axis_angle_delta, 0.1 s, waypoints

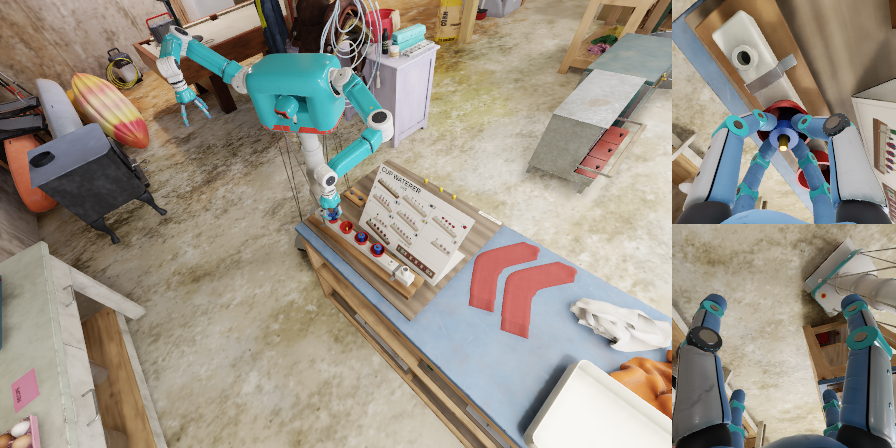R 310 -375 1236, 1 1 -100, 1 100 1, 126, tips 0 -73 123, 72 0 123, 0 72 123, -72 0 123. L 521 331 948, 3 -3 -100, -97 22 -4, 24, tips 0 19 123, 19 0 123, 0 -18 123, -18 0 124. Base. Camera 1203 718 1849, -55 -31 -78, -33 94 -14

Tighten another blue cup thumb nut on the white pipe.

right position: 0.0 0.0 0.0; rotation: -0.04 0.15 -0.99 0.5; thumb: 0.0 0.0 0.0; index: 0.0 0.0 0.0; middle: 0.0 0.0 0.0; ring: 0.0 0.0 0.0
left position: 0.0 0.0 0.0; rotation: 0.00 0.00 1.00 46.4; gripper: 3.0; thumb: 0.0 0.3 0.0; index: 0.4 0.0 0.0; middle: 0.0 -0.4 -0.1; ring: -0.4 0.0 0.0
base: 0.0 0.0 0.0
